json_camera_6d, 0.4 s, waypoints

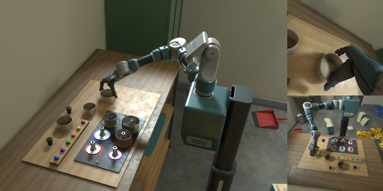R -208 -18 1879, -3 82 58, -79 -38 49, 96, tips 15 -12 123, 24 106 124, 7 106 125, -10 40 66, -21 39 60. Base. Camera 1135, 4 -82 -58
{"arm": {"position": [-0.208, -0.018, 1.879], "rotation": [-0.617, 0.437, -0.654, -0.786, -0.378, 0.489], "gripper": 0.096, "thumb": [0.015, -0.012, 0.123], "index": [0.024, 0.106, 0.124], "middle": [0.007, 0.106, 0.125], "ring": [-0.010, 0.040, 0.066], "little": [-0.021, 0.039, 0.060]}, "base": [0.000, 0.000, 0.000]}

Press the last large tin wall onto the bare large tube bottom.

{"arm": {"position": [-0.209, -0.009, 1.884], "rotation": [-0.617, 0.437, -0.655, -0.786, -0.379, 0.488], "gripper": 0.096, "thumb": [0.015, -0.012, 0.123], "index": [0.024, 0.106, 0.125], "middle": [0.007, 0.106, 0.125], "ring": [-0.010, 0.040, 0.066], "little": [-0.021, 0.039, 0.060]}, "base": [0.000, 0.000, 0.000]}
